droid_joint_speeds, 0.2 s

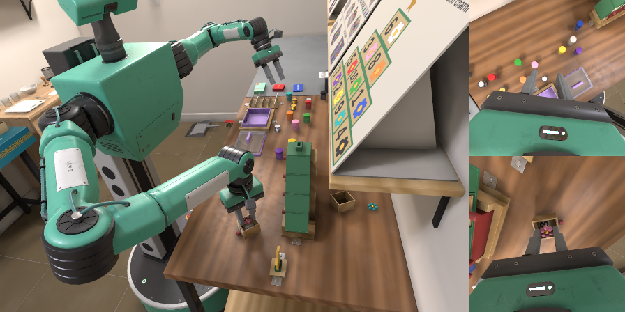R joints 88 40 -104 116 -99 77 -64, 493 -142 55, 1 0 -100, -63 -78 -1, 27. L joints 108 103 -95 135 93 -71 5, 415 412 238, 45 -24 -86, -48 -88 0, 40. Torso joints 605. Base. Camera 781 -629 697, -41 69 -59, 90 41 -14

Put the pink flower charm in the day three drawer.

[-0.04, -0.01, -0.02, -0.02, -0.05, -0.03, 0.01, 1.00, 0.00, 0.00, 0.00, 0.00, 0.00, 0.00, 0.00, 0.63, 0.000, 0.000, 0.000, 0.00]
